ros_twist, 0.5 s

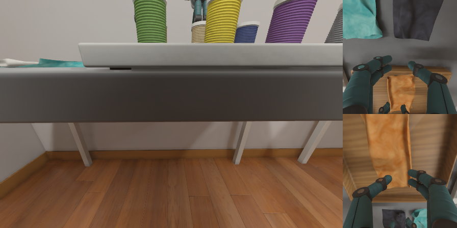R 626 -85 84, 3 0 -100, -100 -3 -3, 34, tips 0 -26 146, 12 25 147, -12 25 147. L 628 83 86, 3 -1 -100, 100 2 3, 34, tips 0 26 146, 12 -25 146, -12 -25 147. Base. Head 0 23. Camera 176 -1 3, 92 0 -39, 0 -100 0

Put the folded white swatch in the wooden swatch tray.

right_twist: {linear: {x: 0.000, y: 0.000, z: 0.000}, angular: {x: 0.00, y: 0.00, z: 0.00}}
right_gripper: {position: 0.034}
right_thumb: {thumb_x: 0.000, thumb_y: 0.000, thumb_z: 0.000}
right_index: {index_x: 0.000, index_y: 0.000, index_z: 0.000}
right_middle: {middle_x: 0.000, middle_y: 0.000, middle_z: 0.000}
left_twist: {linear: {x: 0.000, y: 0.000, z: 0.000}, angular: {x: 0.00, y: 0.00, z: 0.00}}
left_gripper: {position: 0.034}
left_thumb: {thumb_x: 0.000, thumb_y: 0.000, thumb_z: 0.000}
left_index: {index_x: 0.000, index_y: 0.000, index_z: 0.000}
left_middle: {middle_x: 0.000, middle_y: 0.000, middle_z: 0.000}
cmd_vel: {linear: {x: 0.000, y: 0.161}, angular: {z: 0.007}}
head: {pan: 0.00, tilt: 0.00}
